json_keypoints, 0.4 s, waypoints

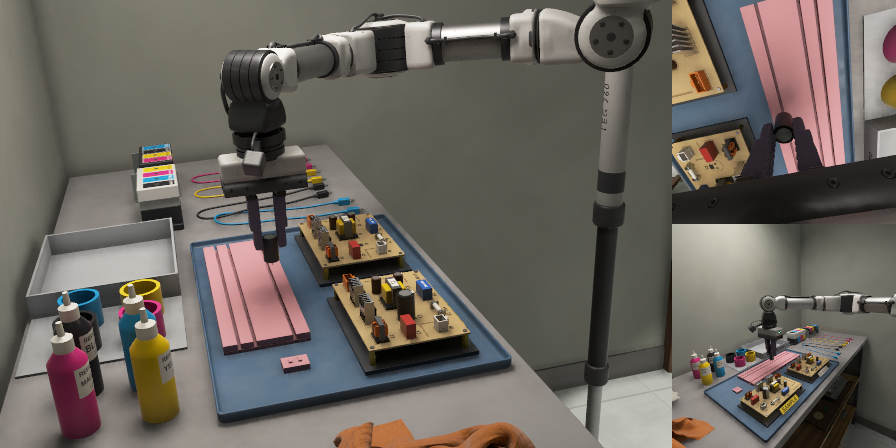R 806 49 96, 0 0 -100, 100 -6 1, 21. Base. Camera 980 1039 490, -25 -90 -36, -95 29 -7
{"arm": {"points": [805.6, 49.1, 216.0, 785.7, 50.0, 95.9, 826.7, 47.4, 96.1]}, "base": [0.0, 0.0, 0.000]}

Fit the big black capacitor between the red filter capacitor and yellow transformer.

{"arm": {"points": [711.4, 6.0, 227.0, 692.3, 6.9, 107.1, 729.6, 4.5, 107.0]}, "base": [0.0, -0.1, 0.000]}
